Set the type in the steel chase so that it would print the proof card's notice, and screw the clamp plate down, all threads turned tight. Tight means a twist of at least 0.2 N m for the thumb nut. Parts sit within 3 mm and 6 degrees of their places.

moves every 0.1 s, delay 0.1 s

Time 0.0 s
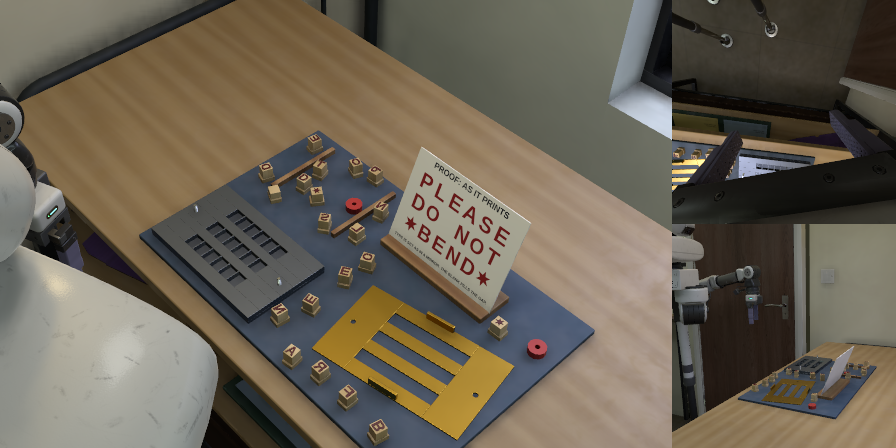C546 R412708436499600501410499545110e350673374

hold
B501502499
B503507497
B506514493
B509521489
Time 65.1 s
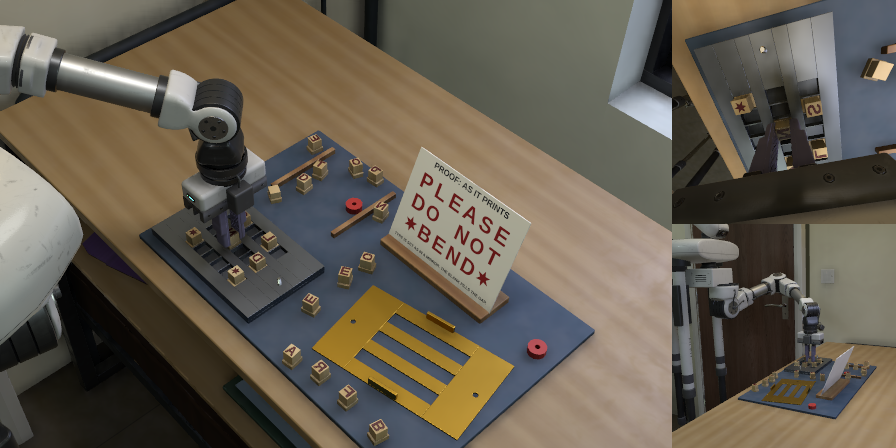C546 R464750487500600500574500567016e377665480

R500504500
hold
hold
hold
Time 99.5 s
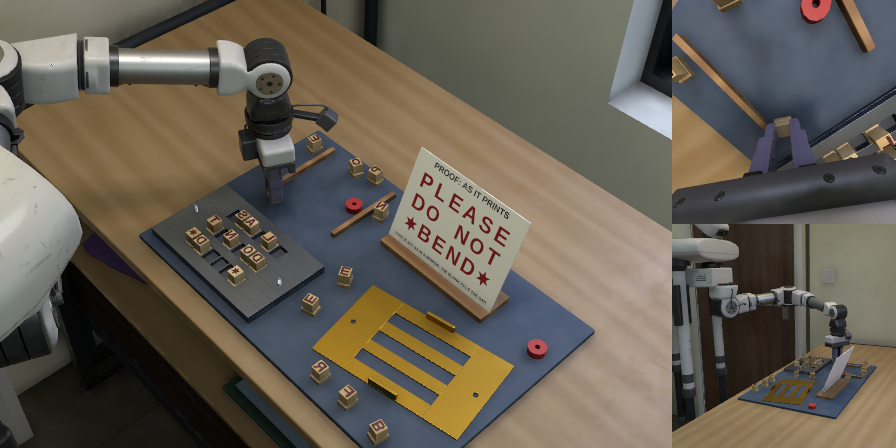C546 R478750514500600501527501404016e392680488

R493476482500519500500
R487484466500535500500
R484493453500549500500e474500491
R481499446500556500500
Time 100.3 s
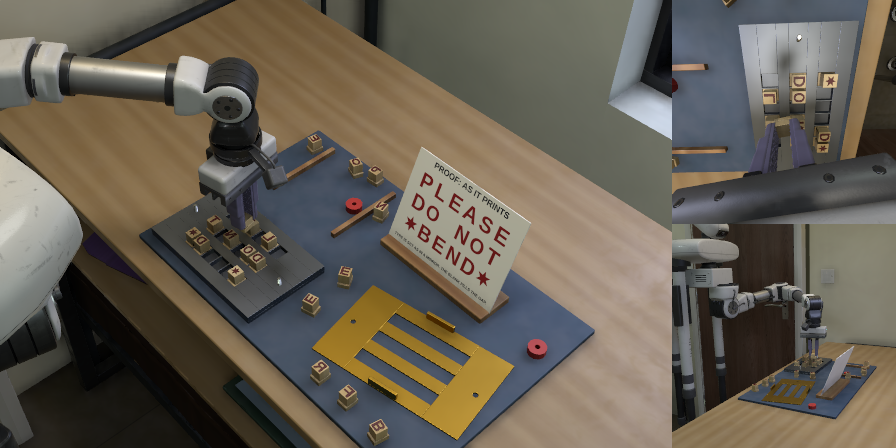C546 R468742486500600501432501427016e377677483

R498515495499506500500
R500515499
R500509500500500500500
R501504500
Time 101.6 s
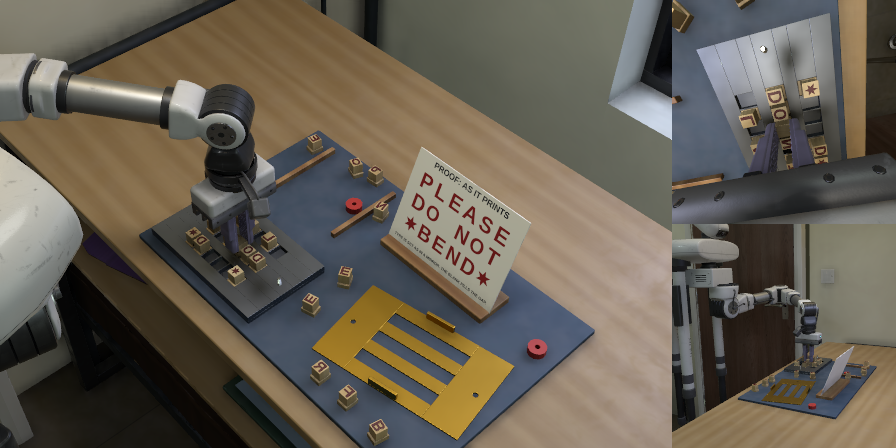C546 R467750483500600501426500433016e377681483

hold
R500502500
R500505500500500500514
hold
hold
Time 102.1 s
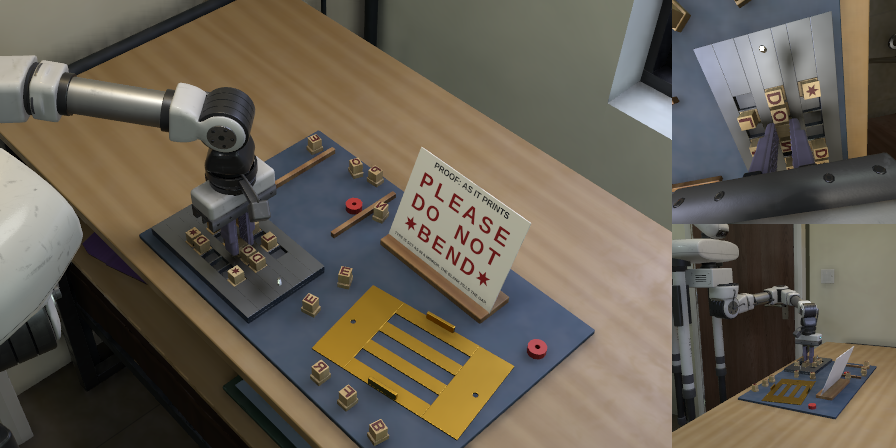C546 R467751483500600501426500433016e377681483

hold
hold
hold
R500488500
R501477499500499500500
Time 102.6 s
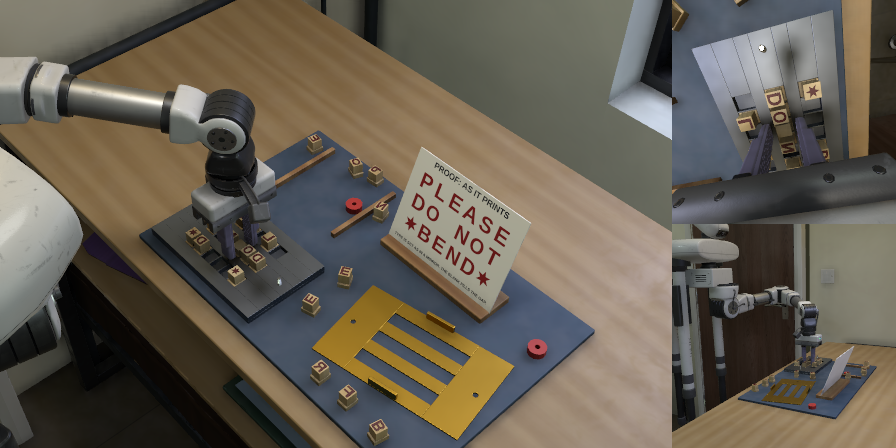C546 R467751483500600501426500433030e377681483

R510479496500496500500
R523491492500491500500
R543500487500483500500
R558501482500476500500
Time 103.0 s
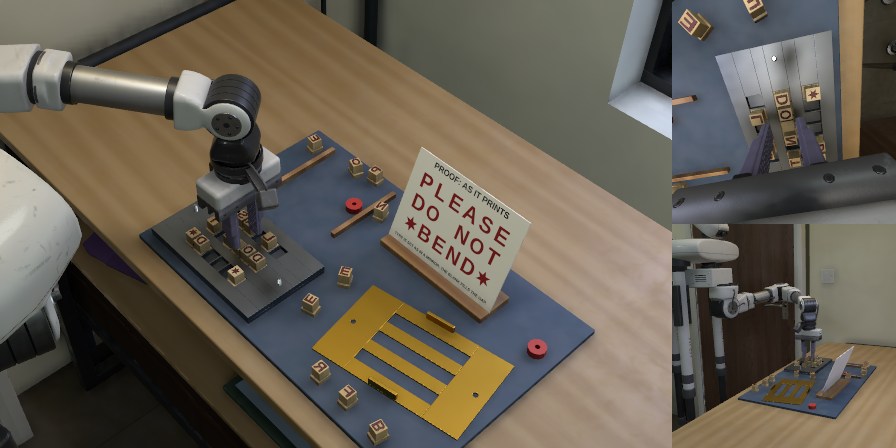C546 R473744481500600501431500427030e386677486

R567500478500472500500e572501517
R566500478500472500500e570503512
R553503482500478500500
R536506488500485500500
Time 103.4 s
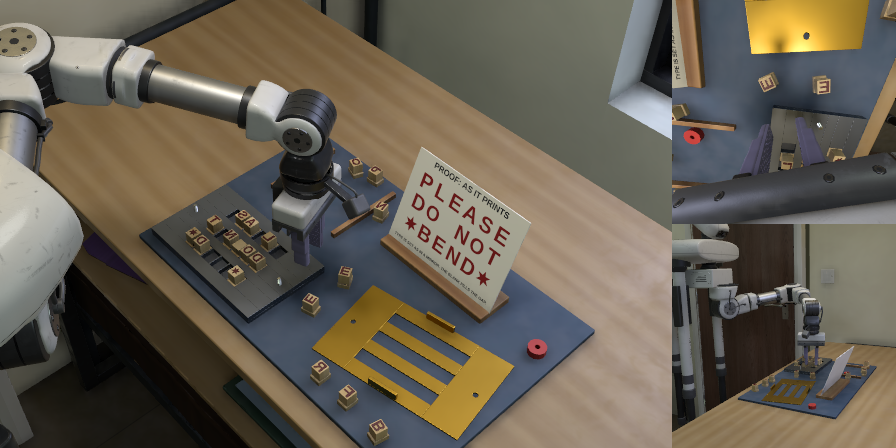C546 R495744474500600500458500409030e407678491

R517508494501492499500
R506507499
hold
hold
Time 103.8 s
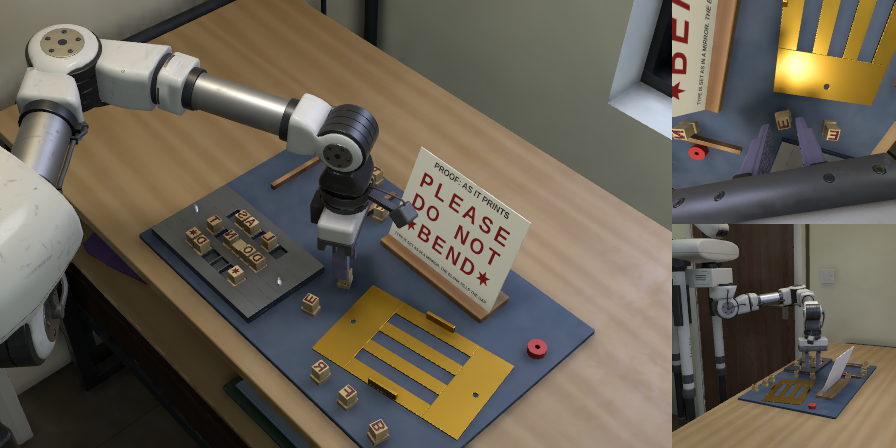C546 R505747471500600501472501404030e417679491

R500500500
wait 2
R500507500
R500513500500501500500
R500515500
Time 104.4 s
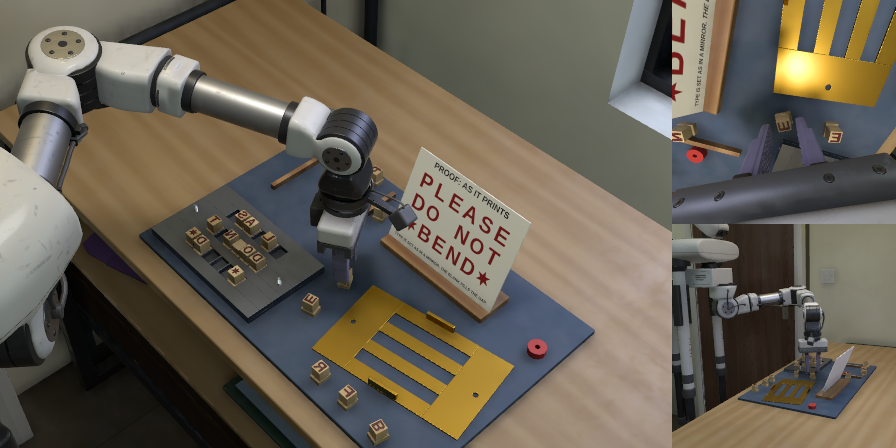C546 R505750471501600501471501404030e418680491

R500510500
R500505500
hold
hold
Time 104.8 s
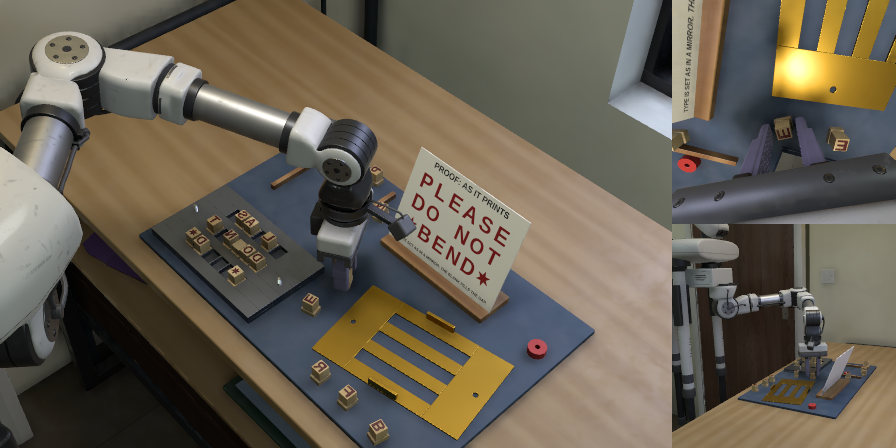C546 R505753471501600501471501404030e418682492

R500500500500500500470
hold
hold
hold
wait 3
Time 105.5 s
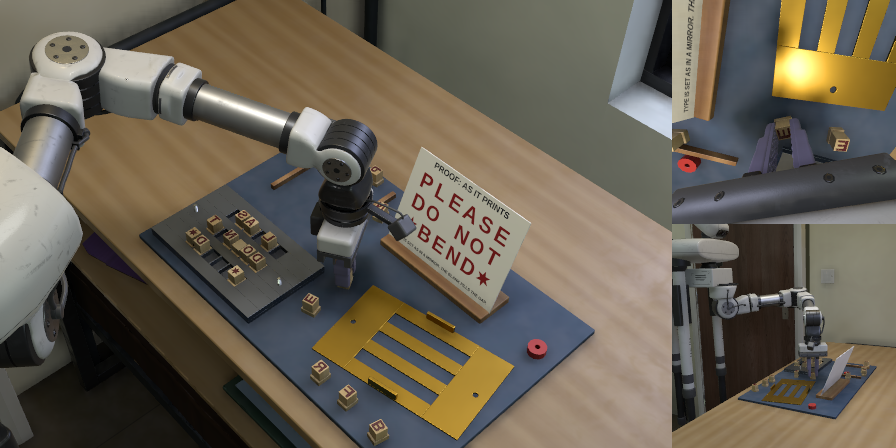C546 R505753471501600501471501404016e418682492

hold
R500490500
R499480500500498500500
R496474502500492500500
R492476505500482500500
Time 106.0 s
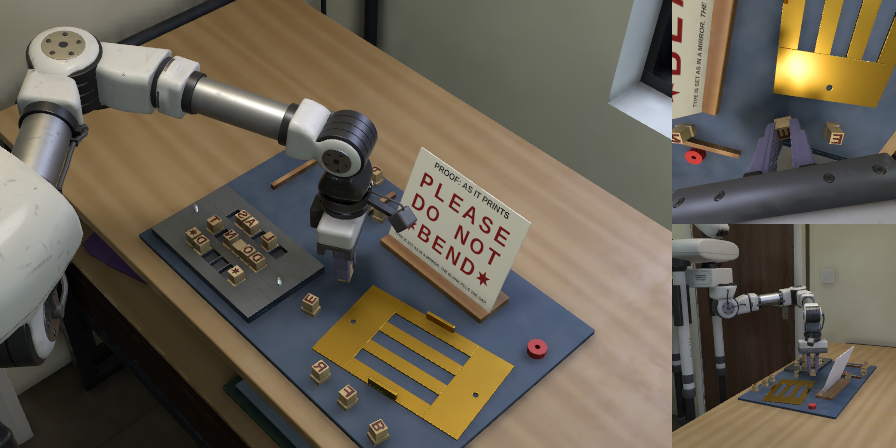C546 R505746471501600501475501403016e417678491

R486484509499467500500
R481493512499454500500
R478499513500447501500
R477501514500445501500
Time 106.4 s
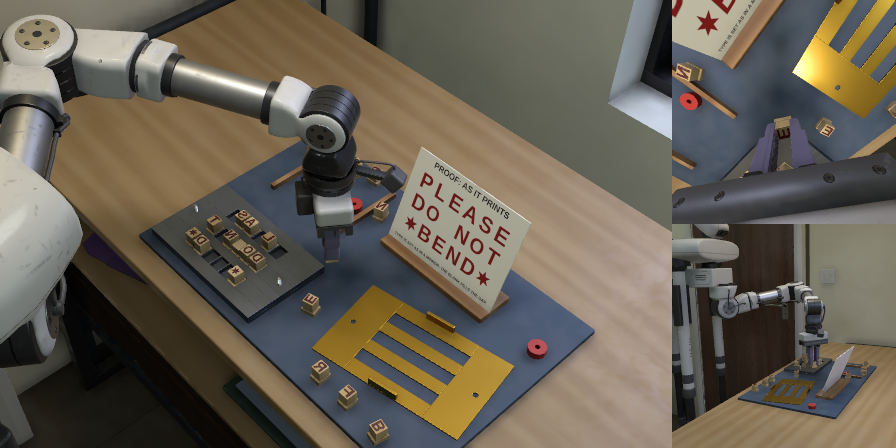C546 R498742475501600501530500405016e409674490

R477501514500444501500
R476500514500443500500e475494495
R477500514500443500500e476495495
R477500514500444500500
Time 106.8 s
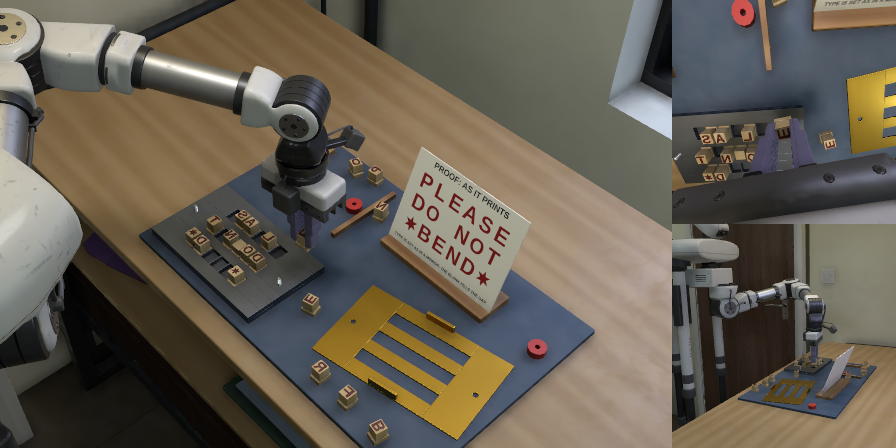C546 R489742481501600501588500453016e399671489

R477500514500444501500
R477500514500444501500
R477500514500444501500
R478500513500447500500
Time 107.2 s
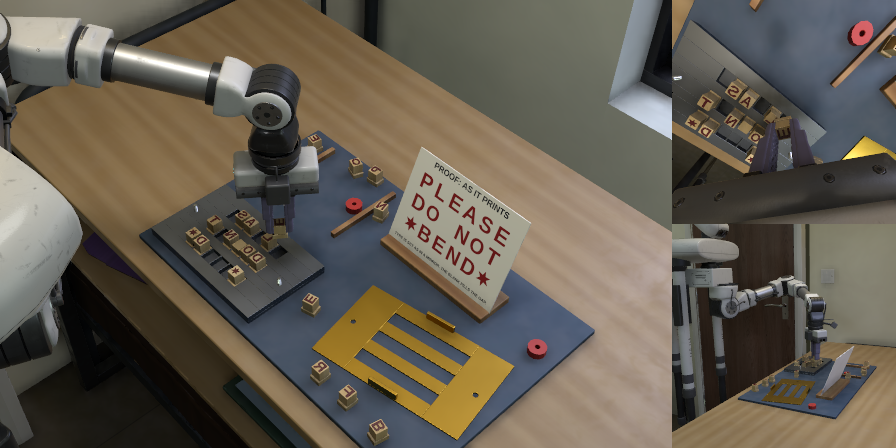C546 R479742486500600501596500528016e390667486

R483500510500458500500
R488501507500472500500
R494508504500486501500
R498514501
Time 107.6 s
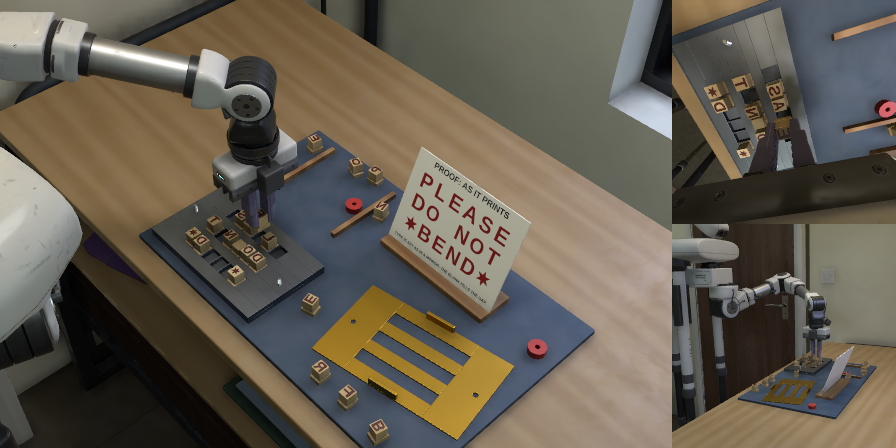C546 R474743490500600501575500566016e386665484

R501514500500499500500
R501509500
R500504500
hold
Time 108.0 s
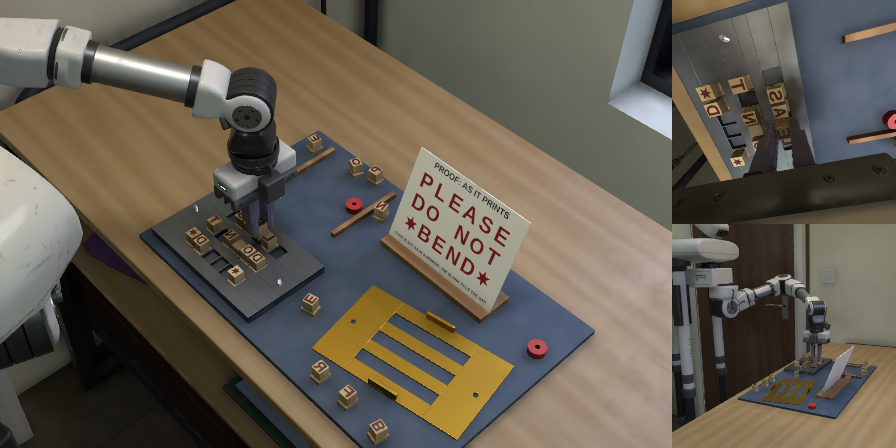C546 R474747490500600501574500567016e387667485

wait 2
R500502500
R500504500
R500505500
R500505500
